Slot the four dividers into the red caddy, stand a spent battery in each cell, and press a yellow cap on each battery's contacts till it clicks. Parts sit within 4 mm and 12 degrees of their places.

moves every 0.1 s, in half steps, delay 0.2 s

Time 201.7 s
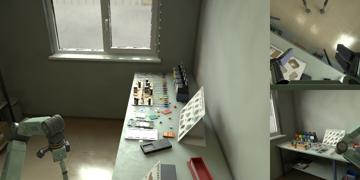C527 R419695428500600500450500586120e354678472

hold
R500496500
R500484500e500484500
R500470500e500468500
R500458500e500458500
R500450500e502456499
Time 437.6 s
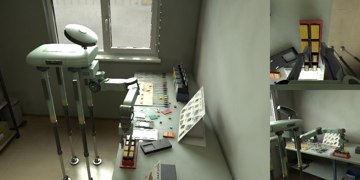C527 R489733513500600500400500508034e497674603

hold
hold
hold
hold
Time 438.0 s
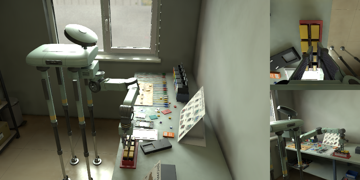C527 R489733513500600500400500508004e497674603

hold
R500502500
R500510500
R500520500
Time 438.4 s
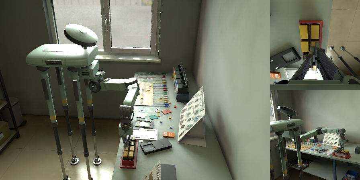C527 R489733513500600500400500508000e497674603

R500526500
R500526500
R500530500
R500538500
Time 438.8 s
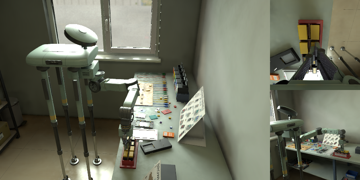C527 R489736513500600500400500508000e497676603

R500538500
R500538500
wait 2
R502520499
R501498504
R504466520503496501500
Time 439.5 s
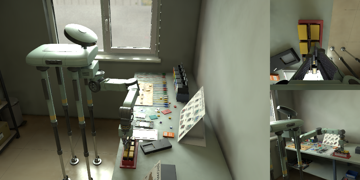C527 R489736513501600499400501508000e497676603

R509438546500490500529
R515450582500484500500
R521486612500478500500
R525506630501474502500
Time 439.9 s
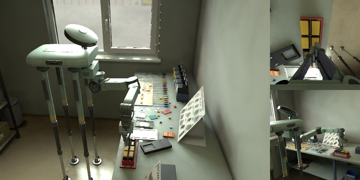C527 R490728520501600500400501503000e501670613

R524506632501474502500
R523506630503472501500
R524508626503470501500
R525510628501468502500e515522625
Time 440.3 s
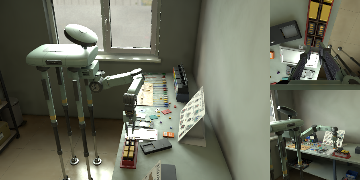C527 R495729547501600499401500485032e509666640

R525508630501466502500e509536627
R526508632503464501500
R525508628503466501500
R523508629503464501500
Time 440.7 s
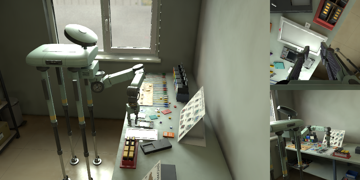C527 R500730575500600499408500461035e510669668

R525508630503462501500
R524508626503462501500
R525508628502462499500
R523508630500460500500e423512614
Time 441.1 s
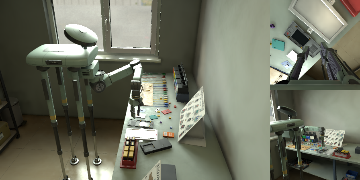C527 R505732602500600500421500438035e500669696

R523506630501462502500e417516606
R525508630503462501500e413516595
R525508628502462499500
R524508626502462499500
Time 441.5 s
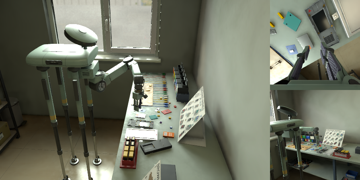C527 R510733630500600499442499418035e481672719

R525508630503462501500
R525508630503464501500
R525508628502464499500
R525506628502466499500e420502532
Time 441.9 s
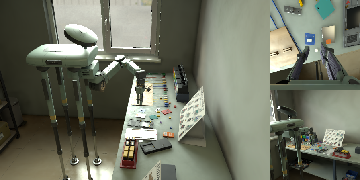C527 R515735657500600500467500406035e461675733

R525508628500466500500e427494522
R523508624500468500500e438500518
R524506626502470499500
R525508630502472499500
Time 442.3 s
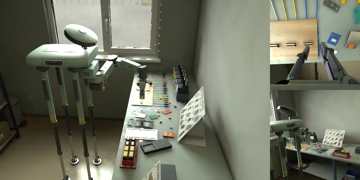C527 R520737685500600499492499400035e445676739

R525508628502474499500
R525508628502474499500
R526506627502478499500
R525508623502482499500
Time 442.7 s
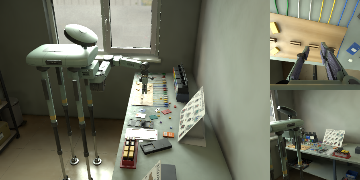C527 R525738712500600499513499401035e438678740

R523512613502488499500
R518520590
R513530566
R510530537
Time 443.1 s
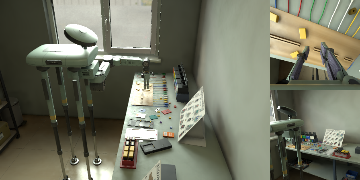C527 R529741738500600499525499403035e439681741

R505524513
R503514503
R502504499
hold
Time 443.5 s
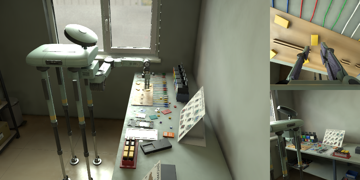C527 R531746745500600499525499403035e440684741

hold
hold
R512502504
R522508506
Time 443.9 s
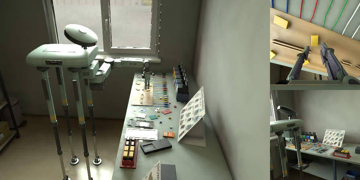C527 R531746745500600500525500403035e440684741

R523520504
R517530504
R508526503
R503518501
